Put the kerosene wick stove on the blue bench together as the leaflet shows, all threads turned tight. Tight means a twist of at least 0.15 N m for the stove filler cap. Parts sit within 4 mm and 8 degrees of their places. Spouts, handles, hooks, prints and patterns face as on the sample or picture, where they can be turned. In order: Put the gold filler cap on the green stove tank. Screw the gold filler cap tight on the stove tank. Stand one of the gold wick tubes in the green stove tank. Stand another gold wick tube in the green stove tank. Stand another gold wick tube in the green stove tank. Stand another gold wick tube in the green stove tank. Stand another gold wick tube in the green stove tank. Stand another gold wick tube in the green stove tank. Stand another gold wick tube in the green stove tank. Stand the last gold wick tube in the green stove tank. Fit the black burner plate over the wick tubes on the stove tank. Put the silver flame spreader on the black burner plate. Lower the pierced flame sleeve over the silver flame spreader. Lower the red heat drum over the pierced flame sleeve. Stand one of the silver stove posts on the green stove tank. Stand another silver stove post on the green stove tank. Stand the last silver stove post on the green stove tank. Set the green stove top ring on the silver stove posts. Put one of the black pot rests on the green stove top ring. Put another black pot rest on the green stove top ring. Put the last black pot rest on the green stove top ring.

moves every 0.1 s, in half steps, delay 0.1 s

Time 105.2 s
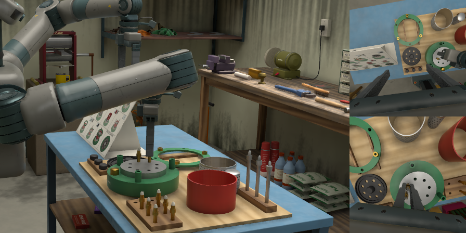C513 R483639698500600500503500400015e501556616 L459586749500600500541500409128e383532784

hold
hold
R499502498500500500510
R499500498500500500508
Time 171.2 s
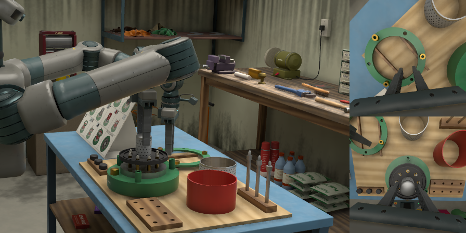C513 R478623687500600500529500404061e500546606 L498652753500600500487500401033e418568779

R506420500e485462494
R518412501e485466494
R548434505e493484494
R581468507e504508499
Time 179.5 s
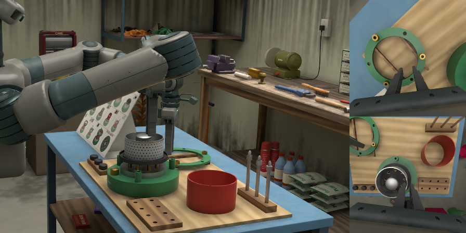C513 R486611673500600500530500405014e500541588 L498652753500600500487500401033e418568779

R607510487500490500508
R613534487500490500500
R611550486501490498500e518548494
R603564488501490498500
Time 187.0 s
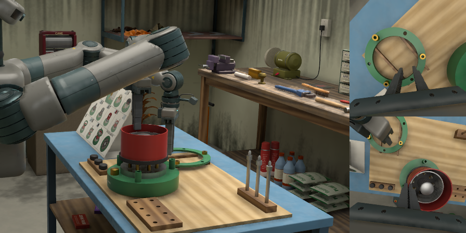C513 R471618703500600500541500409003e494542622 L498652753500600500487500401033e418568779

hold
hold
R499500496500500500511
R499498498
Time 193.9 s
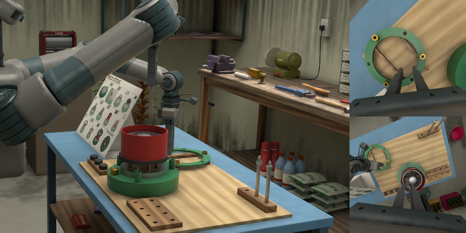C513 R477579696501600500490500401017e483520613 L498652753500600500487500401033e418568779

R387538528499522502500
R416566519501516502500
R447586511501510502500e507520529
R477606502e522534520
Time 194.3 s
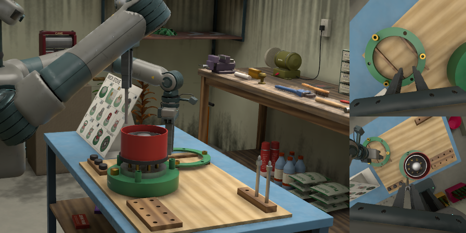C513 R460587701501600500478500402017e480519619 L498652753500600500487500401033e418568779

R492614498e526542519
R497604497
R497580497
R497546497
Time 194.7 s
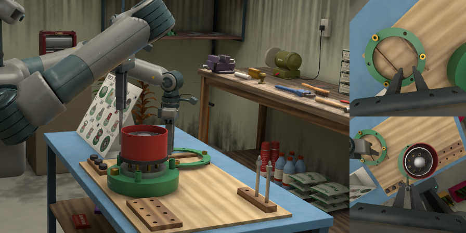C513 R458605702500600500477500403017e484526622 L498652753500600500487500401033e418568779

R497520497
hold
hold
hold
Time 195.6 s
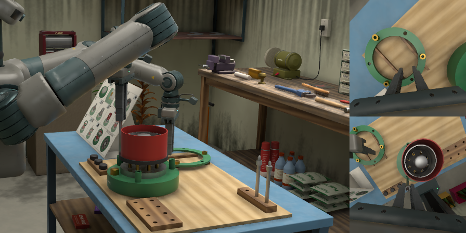C513 R458611701500600500477500403017e486528622 L498652753500600500487500401033e418568779

R499512496
R499514496
R499512498499500498500
R499512498
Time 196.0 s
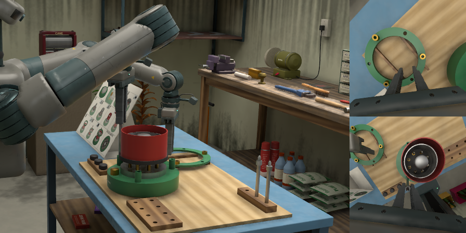C513 R458613701499600500477500403017e486529623 L498652753500600500487500401033e418568779

R499512498
R499512496
R499512496
R501512496
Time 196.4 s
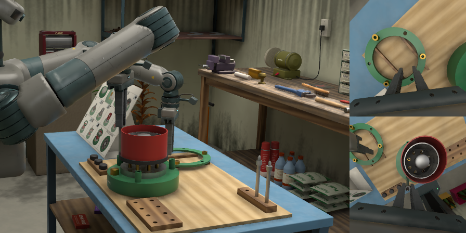C513 R458616701500600500477500403017e486530624 L498652753500600500487500401033e418568779

R501512496
R501512496
R499512496
R499510496
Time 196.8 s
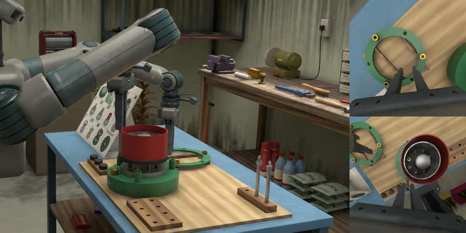C513 R458618701500600500477500403017e487531624 L498652753500600500487500401033e418568779

R499506496
hold
hold
R501502496500500500510
R501500496500500500509
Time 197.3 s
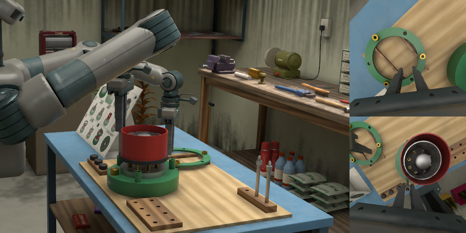C513 R458619701500600500477500403017e487531624 L498652753500600500487500401033e418568779

hold
R499492498
R497470497
R499444498e488474491
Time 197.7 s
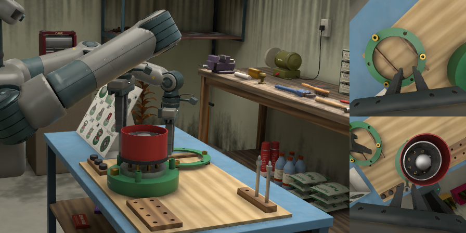C513 R458619701500600500477500403026e487531624 L498652753500600500487500401033e418568779

R505410495e482462481
R517388490e483458471
R543388480500502500500e492468459
R572402470e505480450
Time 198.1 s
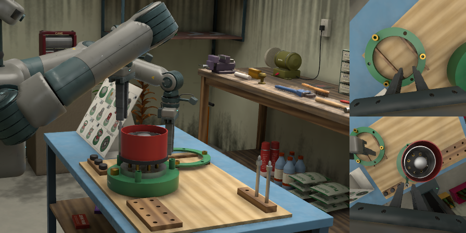C513 R460604701500600500477500403026e484524619 L498652753500600500487500401033e418568779

R600430460500504500500
R616456454500504500505
R623482450500504500500
R625498449500504500500
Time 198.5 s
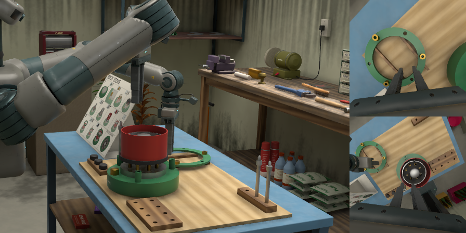C513 R476593695500600500475500403031e488525609 L498652753500600500487500401033e418568779

R625510449501504498500
R625518450499504498500e530536458
R624524452499506498500e528536466
R623530452e526540472
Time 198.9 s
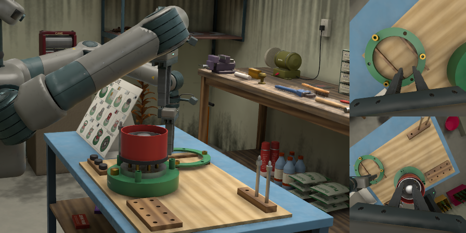C513 R498595686500600500473500404031e494531600 L498652753500600500487500401033e418568779

R623536452501504498500e528544472
R621540451501504498500
R621542451501504498500
R619542451501504498500
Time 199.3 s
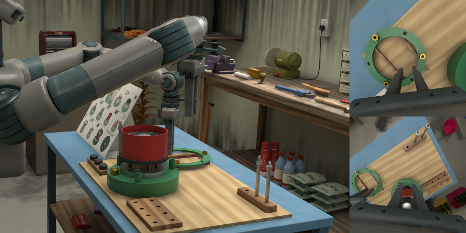C513 R519601679500600500471500404031e498538595 L498652753500600500487500401033e418568779

R618546453501504498500
R618548455501506498500
R618550455
R618550455499504498500
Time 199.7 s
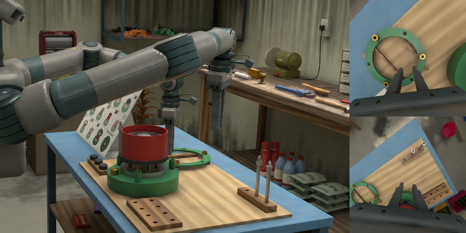C513 R540609671500600500468500405031e502546594 L498652753500600500487500401033e418568779

R616552454499504498500
R609552457
R592544465501504498500
R569534473
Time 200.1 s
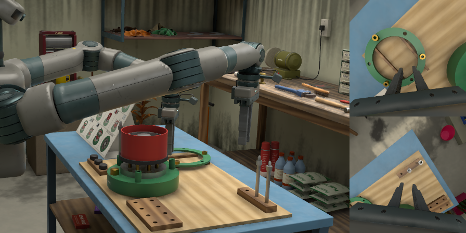C513 R560618663499600500466500406031e505555599 L498652753500600500487500401033e418568779

R540520484
hold
hold
hold
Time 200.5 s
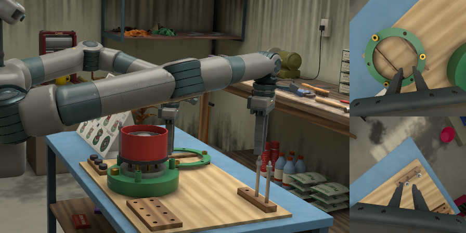C513 R567622660500600500465500406031e505558601 L498652753500600500487500401033e418568779

hold
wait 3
R496496501
hold
hold
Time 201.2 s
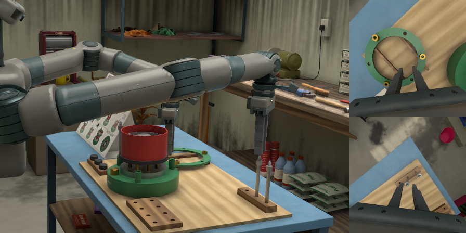C513 R567622661500600500465500406031e505558601 L498652753500600500487500401033e418568779

hold
hold
R498520499
R500542500
R501556498
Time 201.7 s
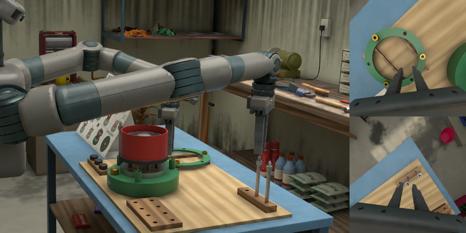C513 R567623661500600500465500406031e505560601 L498652753500600500487500401033e418568779

R501552498e506528510
R497536497e504518509
R496518499500502500478
hold
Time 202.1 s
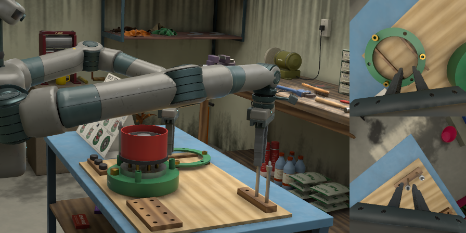C513 R567632661500600500465500406031e506562600 L498652753500600500487500401033e418568779

R496496499
hold
R497494497
hold
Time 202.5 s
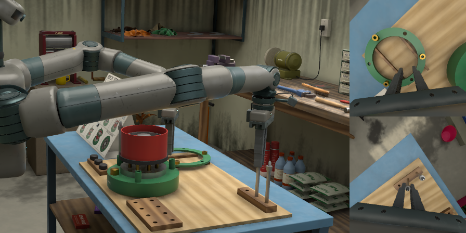C513 R567632661500600500464500407017e506562601 L498652753500600500487500401033e418568779

R497490497
R496470499
R496446501
R486414505
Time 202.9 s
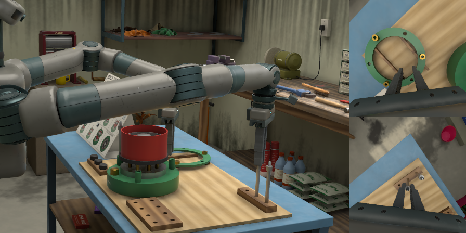C513 R567628661500600500464500407017e505561601 L498652753500600500487500401033e418568779

R474394512
R450390524
R428400537
R411416547
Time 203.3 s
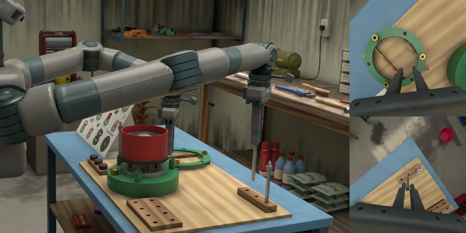C513 R561611665500600500464500407017e503551601 L498652753500600500487500401033e418568779

R399428552
R392440556e480452511
R389450557
R387460559
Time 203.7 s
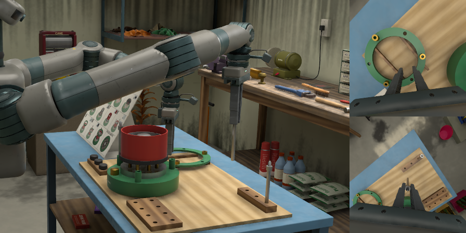C513 R543600674501600500464500407017e499542601 L498652753500600500487500401033e418568779

R385468560
R382478562
R382488562
R382500562e481480539
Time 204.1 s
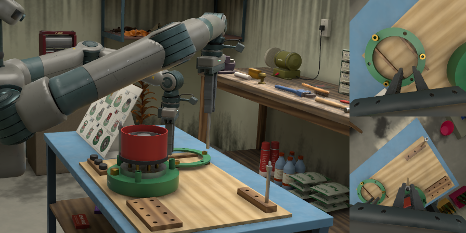C513 R524596685501600500464500407017e496536604 L498652753500600500487500401033e418568779

R385514560
R392534556
R407554548
R435564532
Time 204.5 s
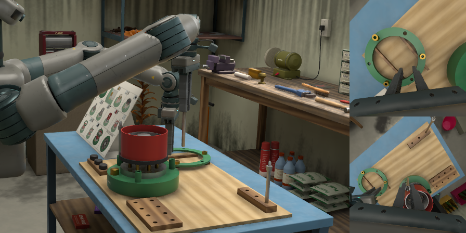C513 R506601695501600499464500407017e494535611 L498652753500600500487500401033e418568779

R462562517
R484542504
hold
hold
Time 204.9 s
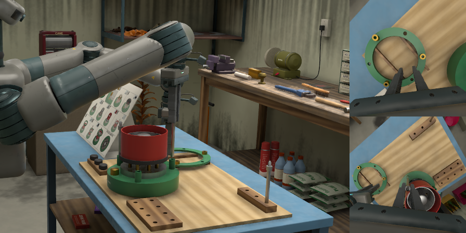C513 R501610698500600500464500407017e495538613 L498652753500600500487500401033e418568779

hold
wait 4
R499498496
hold
hold
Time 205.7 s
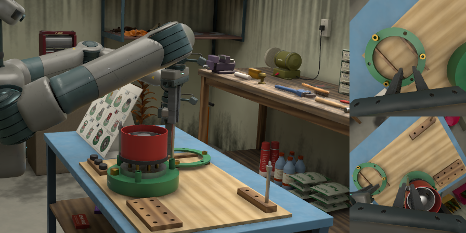C513 R501610697500600500464500407017e495538612 L498652753500600500487500401033e418568779

R499500498
R501504498
R501508498
R501510498
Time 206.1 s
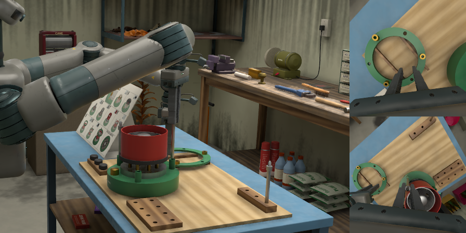C513 R501610697500600500464500407017e495539612 L498652753500600500487500401033e418568779

R499512498
R499512498
R499512498
R499512498
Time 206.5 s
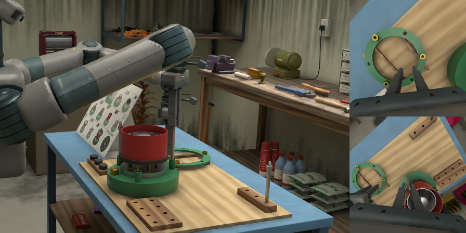C513 R501613698500600500464500407017e496540612 L498652753500600500487500401033e418568779

R499512498
R499512498e501506504
R499512496e501504504
R499512498
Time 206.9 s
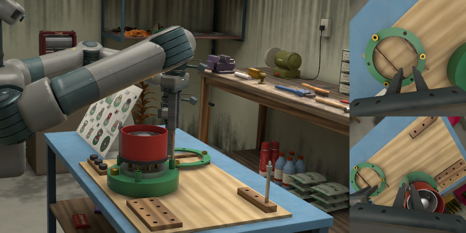C513 R501615698500600500464500407017e496540613 L498652753500600500487500401033e418568779

R499512498
R499512498
R499512498
R499512498
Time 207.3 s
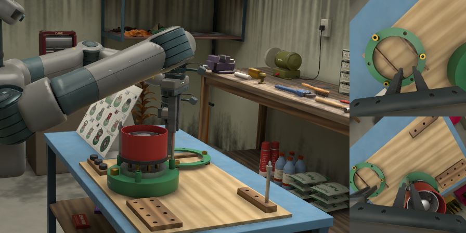C513 R501618698500600500464500407017e497541613 L498652753500600500487500401033e418568779

R499508498
R499504498
hold
hold
R499500498500498500510
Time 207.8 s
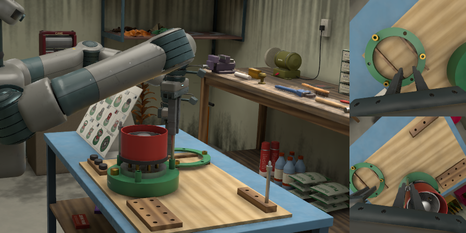C513 R501619698500600500464500407017e497542613 L498652753500600500487500401033e418568779

hold
R499498498
R499490498
R499470498
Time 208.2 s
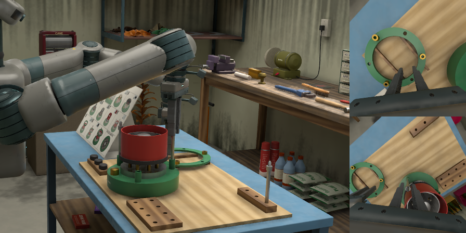C513 R501620698500600500465500406027e497542613 L498652753500600500487500401033e418568779

R499444496
R503414495
R509392488500498500500
R529386475500490500500
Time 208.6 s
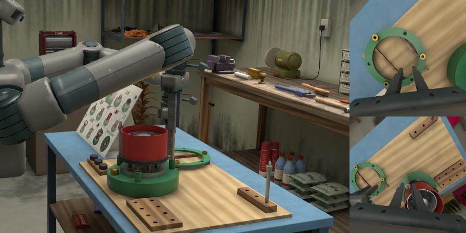C513 R502610697500600500465500406027e495537612 L498652753500600500487500401033e418568779

R552398460500482500500e492472477
R578426442500476500500e502488468
R593458432500470500504
R603488424500468500500
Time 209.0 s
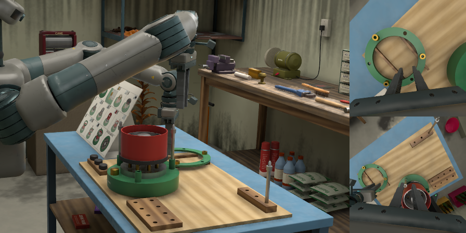C513 R511594691500600500475500403027e494533606 L498652753500600500487500401033e418568779

R605510423500466500500
R605526423501466498500
R603534424501466498500
R601542425499468498500
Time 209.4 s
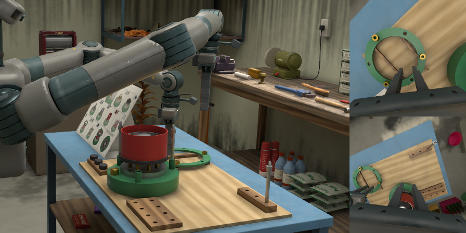C513 R529596678499600501495501400031e499540598 L498652753500600500487500401033e418568779

R600548427499468498500e520544478
R598554429498468499500
R597556431501468498500
R595558430501468498500
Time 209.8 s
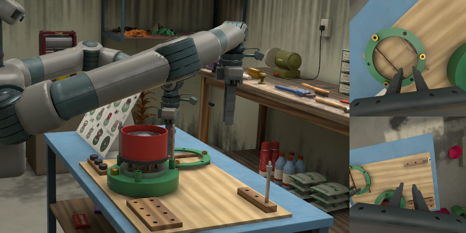C513 R547604666499600500514500401031e502548593 L498652753500600500487500401033e418568779

R595560432501470498500
R590562433498470499500
R587562436499472498500
R572554447499476498500
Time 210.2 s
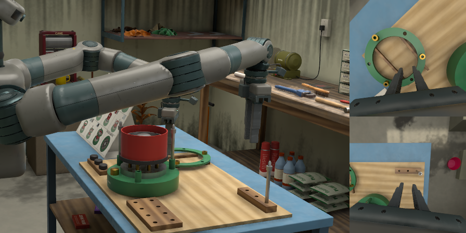C513 R563615655499600500532501405031e505557593 L498652752500600500487500401033e418568779

R554542459501482498500
R531524475
hold
hold
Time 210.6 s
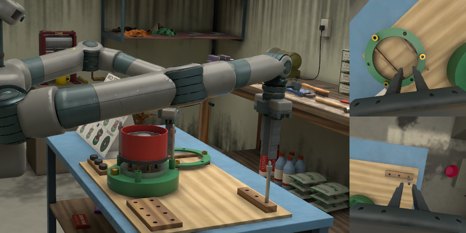C513 R573622648499600500541501409031e506561594 L498652752500600500487500401033e418568779

hold
hold
hold
R496498501
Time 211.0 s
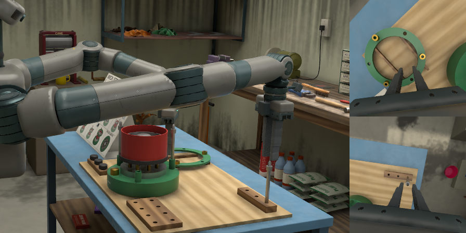C513 R573622648500600500541500409031e506561594 L498652753500600500487500401033e418568779

R494498500
hold
hold
R496498499
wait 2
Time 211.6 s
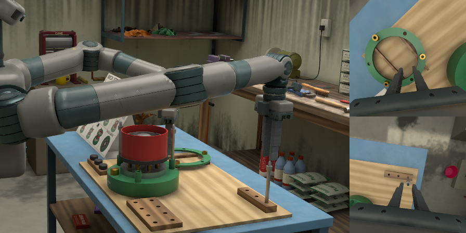C513 R572622648500600500541500409031e506561594 L498652753500600500487500401033e418568779

R498520499500498500500 L505498481
R500540500 L514498462
R501554498 L525498438
R501552498 L532498426
R499536498 L530498427
